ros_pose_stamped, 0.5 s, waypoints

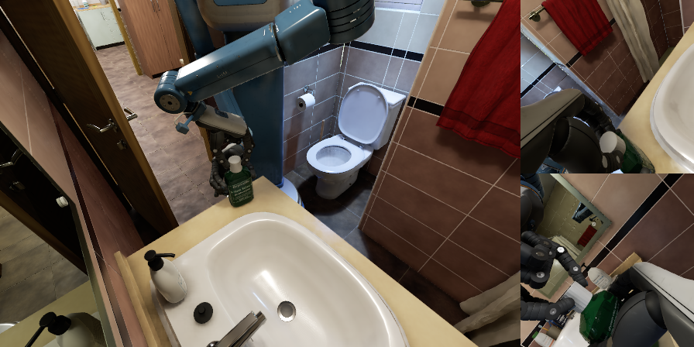R 528 -8 121, 83 55 -8, 55 -84 -1, 87, tips 22 9 177, 29 120 179, 5 115 178, -18 117 173, -40 146 146. L 525 -6 207, 0 0 -100, 38 -93 0, 30, tips 27 -39 176, 33 -92 178, 8 -89 176, -15 -61 79, -31 -59 72. Camera 1112 163 699, -73 -11 -68, -10 99 -5
right_pose: {position: {x: 0.5281, y: -0.0077, z: 0.1206}, orientation: {x: -0.704, y: -0.207, z: -0.650, w: 0.197}}
right_gripper: {position: 0.0873}
right_thumb: {thumb_x: 0.0220, thumb_y: 0.0088, thumb_z: 0.1771}
right_index: {index_x: 0.0290, index_y: 0.1196, index_z: 0.1795}
right_middle: {middle_x: 0.0051, middle_y: 0.1152, middle_z: 0.1784}
right_ring: {ring_x: -0.0180, ring_y: 0.1166, ring_z: 0.1729}
right_little: {little_x: -0.0397, little_y: 0.1463, little_z: 0.1462}
left_pose: {position: {x: 0.5247, y: -0.0059, z: 0.2073}, orientation: {x: -0.981, y: -0.192, z: 0.000, w: 0.001}}
left_gripper: {position: 0.0302}
left_thumb: {thumb_x: 0.0268, thumb_y: -0.0389, thumb_z: 0.1763}
left_index: {index_x: 0.0331, index_y: -0.0919, index_z: 0.1782}
left_middle: {middle_x: 0.0076, middle_y: -0.0890, middle_z: 0.1764}
left_ring: {ring_x: -0.0147, ring_y: -0.0610, ring_z: 0.0791}
left_little: {little_x: -0.0314, little_y: -0.0591, little_z: 0.0718}

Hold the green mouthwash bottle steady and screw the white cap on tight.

right_pose: {position: {x: 0.5278, y: -0.0076, z: 0.1200}, orientation: {x: -0.703, y: -0.210, z: -0.649, w: 0.201}}
right_gripper: {position: 0.0728}
right_thumb: {thumb_x: 0.0192, thumb_y: 0.0281, thumb_z: 0.1763}
right_index: {index_x: 0.0290, index_y: 0.1193, index_z: 0.1795}
right_middle: {middle_x: 0.0058, middle_y: 0.0998, middle_z: 0.1755}
right_ring: {ring_x: -0.0179, ring_y: 0.1143, ring_z: 0.1728}
right_little: {little_x: -0.0395, little_y: 0.1457, little_z: 0.1460}
left_pose: {position: {x: 0.5258, y: -0.0051, z: 0.2055}, orientation: {x: -0.985, y: -0.174, z: 0.001, w: 0.003}}
left_gripper: {position: 0.0152}
left_thumb: {thumb_x: 0.0200, thumb_y: -0.0550, thumb_z: 0.1723}
left_index: {index_x: 0.0325, index_y: -0.0820, index_z: 0.1749}
left_middle: {middle_x: 0.0081, middle_y: -0.0851, middle_z: 0.1754}
left_ring: {ring_x: -0.0151, ring_y: -0.0615, ring_z: 0.0788}
left_little: {little_x: -0.0307, little_y: -0.0591, little_z: 0.0718}
